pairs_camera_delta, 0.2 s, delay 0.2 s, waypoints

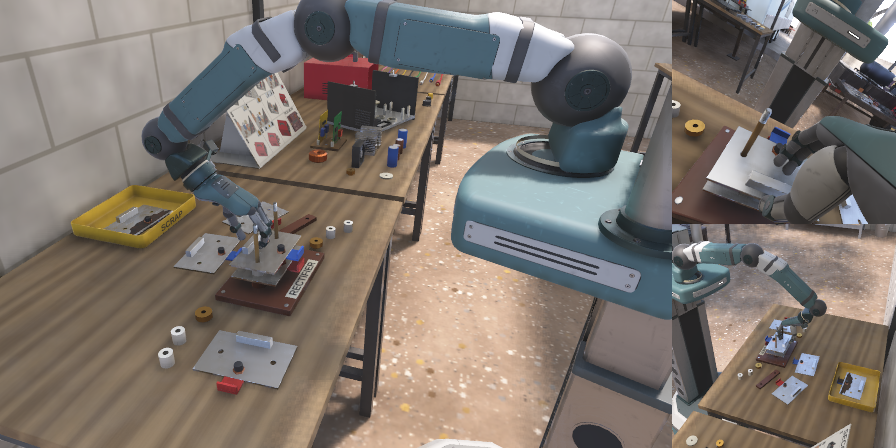R -163 25 896, 15 78 61, 87 19 -46, 35, tips 15 22 124, 23 72 125, 7 72 125. Base. Camera 552, 2 -87 -49

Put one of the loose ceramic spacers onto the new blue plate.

position x=+1 y=-61 z=-34 rotation rx=+0.0 ry=+0.2 rz=-0.4 grip=-1 thumb thumb_x=+0 thumb_y=+1 thumb_z=+0 index index_x=+0 index_y=+1 index_z=+0 middle middle_x=+0 middle_y=+0 middle_z=-1 | base forward=-1 left=+0 turn_left=+0.0
